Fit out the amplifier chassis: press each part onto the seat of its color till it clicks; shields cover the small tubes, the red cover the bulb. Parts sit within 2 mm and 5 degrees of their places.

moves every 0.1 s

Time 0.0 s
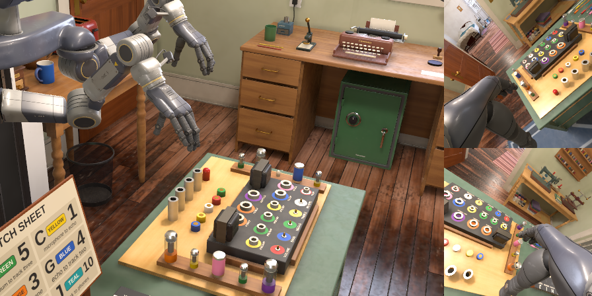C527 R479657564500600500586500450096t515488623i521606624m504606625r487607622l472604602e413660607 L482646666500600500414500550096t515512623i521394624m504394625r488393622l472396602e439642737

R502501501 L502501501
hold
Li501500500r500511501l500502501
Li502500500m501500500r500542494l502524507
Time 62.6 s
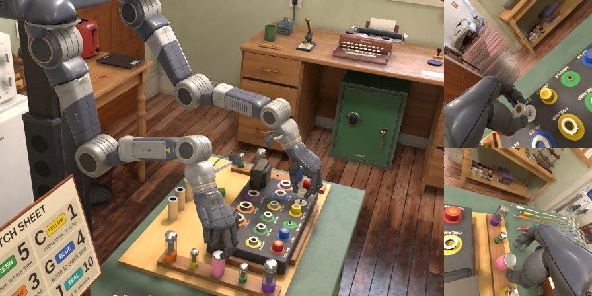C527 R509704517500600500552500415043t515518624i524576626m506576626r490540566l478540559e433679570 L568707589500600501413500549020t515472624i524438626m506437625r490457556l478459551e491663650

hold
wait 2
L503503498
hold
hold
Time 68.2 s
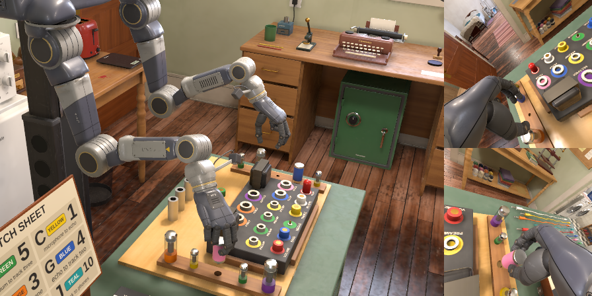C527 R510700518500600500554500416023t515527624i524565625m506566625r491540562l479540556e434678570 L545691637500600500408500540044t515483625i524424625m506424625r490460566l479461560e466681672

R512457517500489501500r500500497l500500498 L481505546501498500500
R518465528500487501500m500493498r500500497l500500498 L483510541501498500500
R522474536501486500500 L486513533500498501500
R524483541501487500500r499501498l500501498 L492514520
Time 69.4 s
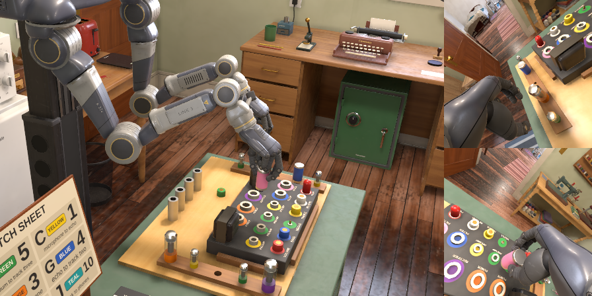C527 R538682570499600500592501460023t515526624i524564626m506565625r490542556l478542551e451671575 L536697658500600501407500536044t515483625i524424625m506424625r490460566l479461560e450683677

R527512545500486500500
R526514544500487499500
R526516544500487499500
R526517544500487500500
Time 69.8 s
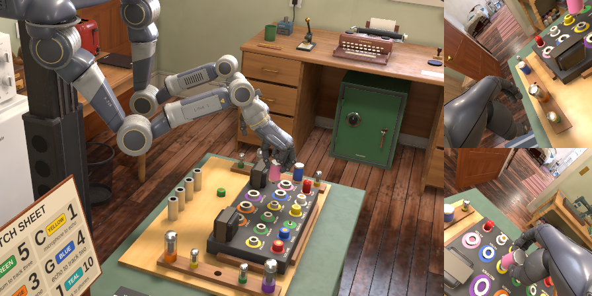C527 R547687588500600499597500478023t515526624i524564626m506565625r490542556l478542551e457666579 L536697658500600501407500536044t515483625i524424625m506424625r490460566l479461560e450683677

R526518543501487500500
R524519537501489499500
R521519530500490499500
R515516520500493499500
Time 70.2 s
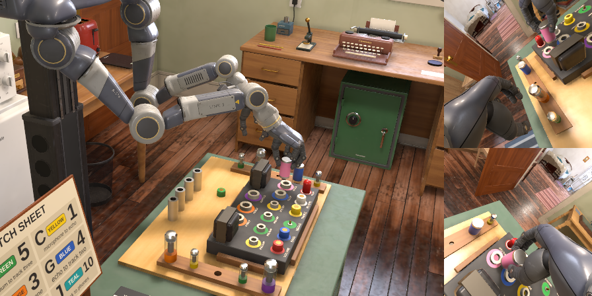C527 R558695608499600500600501498023t515526624i524564626m506565625r490542556l478542551e463660584 L536697658500600501407500536044t515483625i524424625m506424625r490460566l479461560e450683677

R510512510500496499500
R506508503
R504504499501499500500
hold
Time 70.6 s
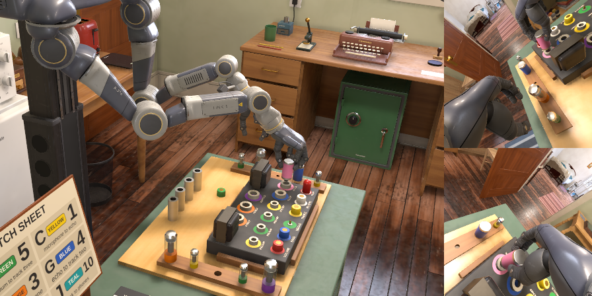C527 R559698611500600500600500502023t515526624i524564626m506565625r490542556l478542551e464659585 L536697658500600501407500536044t515483625i524424625m506424625r490460566l479461560e450683677

R504503499500500500500
hold
hold
R505504499
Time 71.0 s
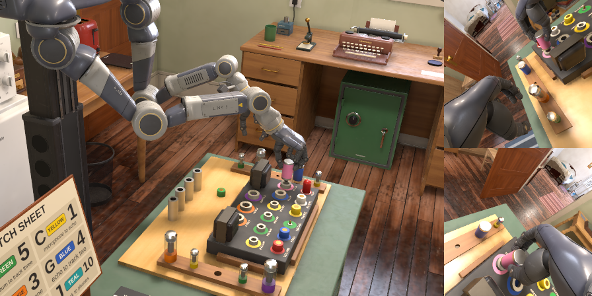C527 R559698610500600500600500502023t515526624i524564626m506565625r490542556l478542551e464659585 L536697658500600501407500536044t515483625i524424625m506424625r490460566l479461560e450683677

R506506499
R505509499
R505510499
R504509499
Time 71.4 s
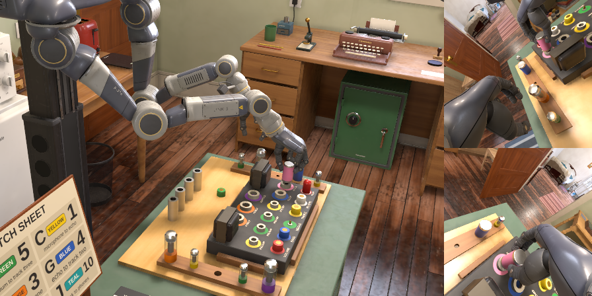C527 R560700610500600500600500502023t515526624i524564626m506565625r490542556l478542551e464659585 L536697658500600501407500536044t515483625i524424625m506424625r490460566l479461560e450683677

R504508499
hold
R503508499
hold
hold
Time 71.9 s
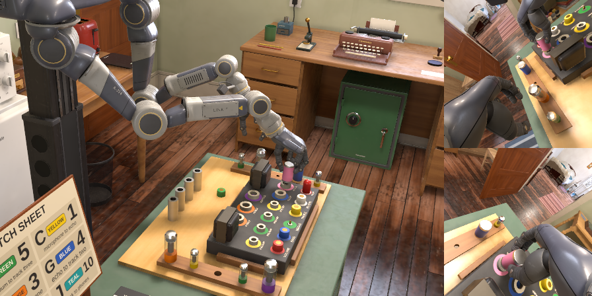C527 R560700610501600500600499502023t515526624i524564626m506565625r490542556l478542551e464659585 L536697658500600501407500536044t515483625i524424625m506424625r490460566l479461560e450683677

R503512499t502518496i499490497m500491497r500501500
R502517498t503531489i498484494m499485493r500501501l501500501
R500521498t505540483i497480492m499481491
R500524497t505541482r499500500
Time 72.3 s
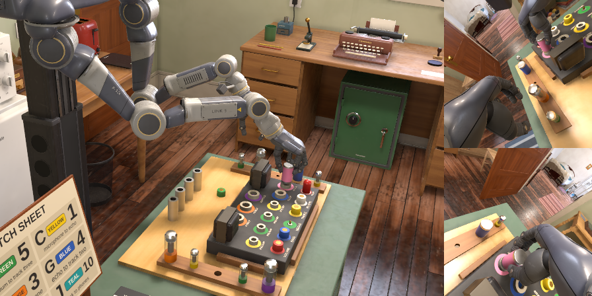C527 R560702611502600500600498502021t515527624i525562625m506564624r490543557l479542552e464659585 L535697658500600501407500536044t515483625i524424625m506424625r490460566l479461560e450683677

R500524497
R500526496r500500499l500500499
R500526496
hold
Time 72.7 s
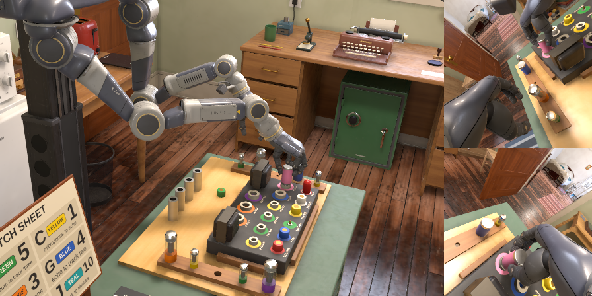C527 R560703610502600500600498502021t515527624i525562625m506564624r490543556l478542551e463660585 L536697658500600501407500536044t515483625i524424625m506424625r490460566l479461560e451683677

hold
hold
R501514498t504534487i496484495m500485494
R503507498t503529489i497487495m500487495
R504503499t502526491i497488496m500489496
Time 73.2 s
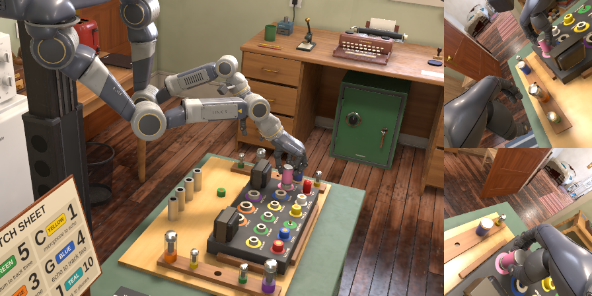C527 R560703610501600500600499502022t515526624i524563625m506564625r490543556l478542551e464660585 L536697658500600501407500536044t515483625i524424625m506424625r490460566l479461560e451683677

R505499499t502524492i498489496m500490496
Rt502522493i498490497m500491496
R504499500t502521494i498491497m500491497
Rt502520494m500492497
Rt502519495
Rt501515496i499493498m500494497 L501501499
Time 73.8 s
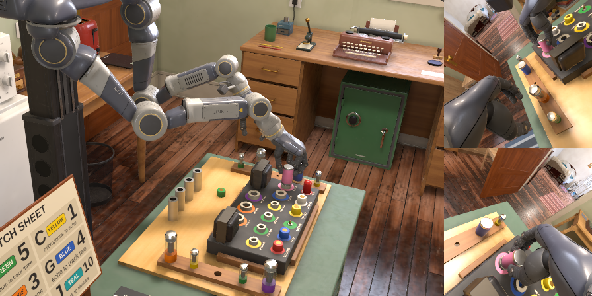C527 R560702610500600500600500502023t515526624i524564625m506565625r490543556l478542551e464659585 L536697658500600501407500536044t515483625i524424625m506424625r490460566l479461560e450683677

R504500500t500505499i500498499m500498499 L501496498
R504501500t500499500i500501500m500501500 L501488498
R504502500t500498500i500502500m500502500 L501477498
R504502499t500497500i500503500m500503500 L501468499
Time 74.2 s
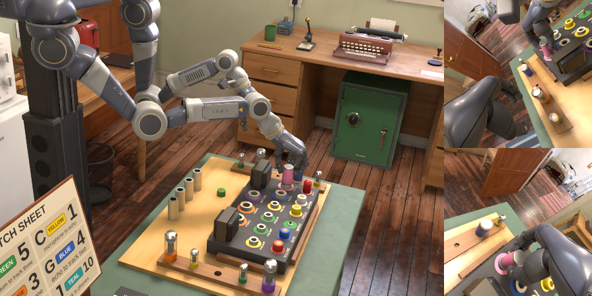C527 R560702610501600500600499502027t515524625i524565625m506567625r490543556l478542551e464659586 L536691658500600500407500536044t515483625i524424625m506424625r490460566l479461560e454683676

R504498499t500497500i500504500m500504500 L502468499
R503490499t500497500i500505500m500505500r500498502l500499501 L503473499
R501482499t500497500i500506500m500505500r500499504l500498505 L502481499
R495477499l500499504 L501488499
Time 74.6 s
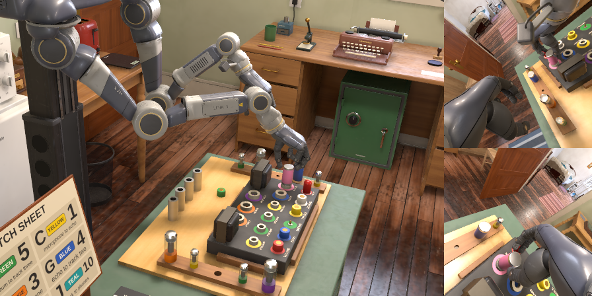C527 R560698610500600500600500502034t515521624i524570625m506571625r490541557l478541551e464659585 L536679658501600500407500536044t515483625i524424625m506424625r490460566l479461560e463682674

R480480499t500499500r500499506l501498504
R466487499i499501500l501499504 L502500498
R457496499r500499505l501499504 L502501498
R453503500r500500502
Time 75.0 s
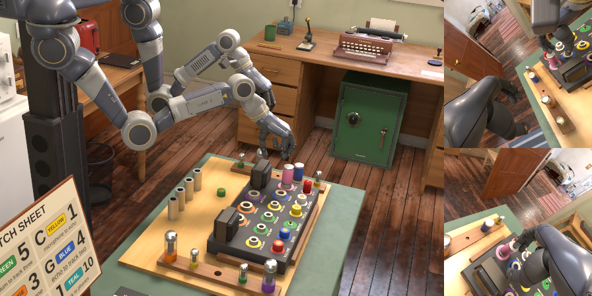C527 R546689611501600500600499502039t515520624i524573625m506574625r490540564l479539558e455668583 L536676658500600501407500536044t515483625i524424625m506424625r490460566l479461560e465681674

R452509500r500500502
R453514500
R455520500
R458526500
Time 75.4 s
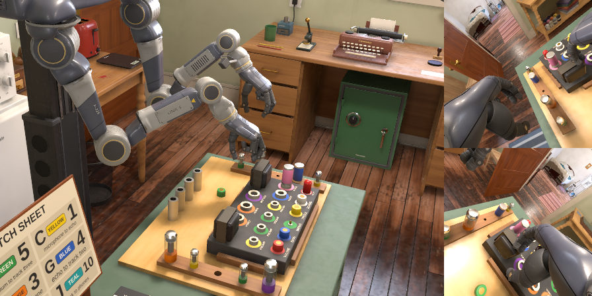C527 R524694611501600500600499502039t515519624i523573625m506574625r490540566l479539559e437678582 L536676658500600501407500536044t515483625i524424625m506424625r490460566l479461560e465681674

R465534499
R474539499
R486539500
R496537500
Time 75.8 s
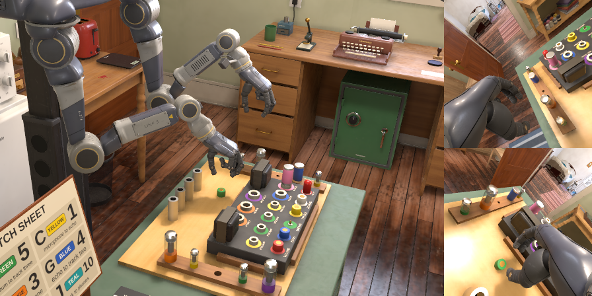C527 R511709611500600500600500502039t515519624i523573625m506574625r490540566l479539559e421682580 L536676658500600501407500536044t515483625i524424625m506424625r490460566l479461560e465681674

R501528500
R502518500
R502509500
hold
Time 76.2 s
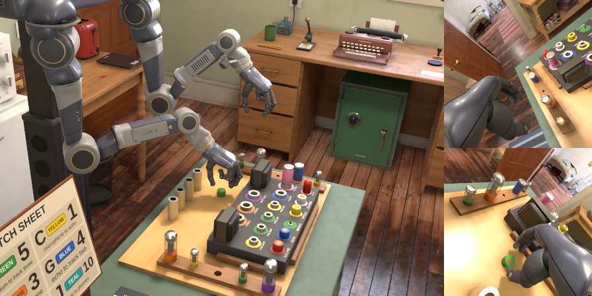C527 R511716611500600500600500502039t515519624i523573625m506574625r490540566l479539559e419683580 L536676658500600501407500536044t515483625i524424625m506424625r490460566l479461560e465681674

hold
R501506499 L506502496499502500500
R501510499 L513503492499504500500
R501514499 L523509486500507500500
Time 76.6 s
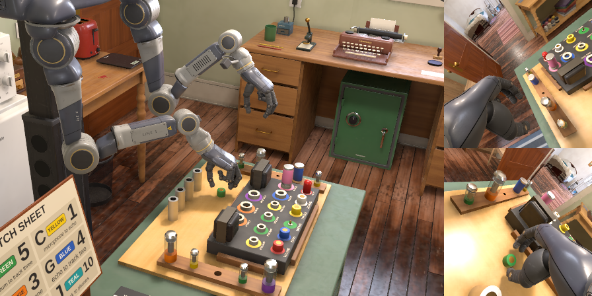C527 R511718611500600500600500502039t515519624i523573625m506574625r490540566l479539559e418683580 L538677656500600500408500539044t515483625i524424625m506424625r490460566l479461560e467681674

R501516499t500505500i500497500m500496500 L530516480500511501500
R501514499i500496500m500495500 L534520477500513500500
R501510500t500505500i500496500m500495500 L536523476500513499500
R501507500t500505500i500496500m500495500 L536525476500513500500
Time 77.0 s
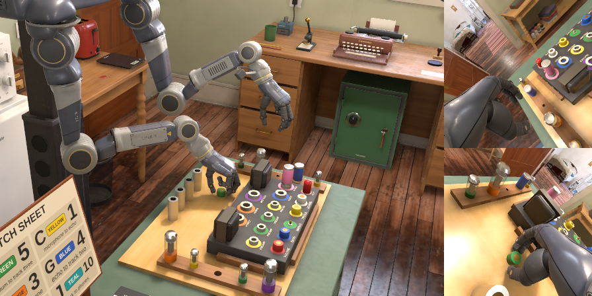C527 R511723611500600500600500502030t515524624i523570625m506569625r490540566l479539559e417683580 L552684647500600500417499555044t515483625i524424625m506424625r490460566l479461560e475678672

Rt500504500i500496500m500495500 L536526477500513500500
R502503499t500504500i500496500m500495500 L535527477499513499500
Rt500504500i500496500m500495500 L534528478499513499500
R502496499t500499500i500496500m500501500 L529527482500512499500
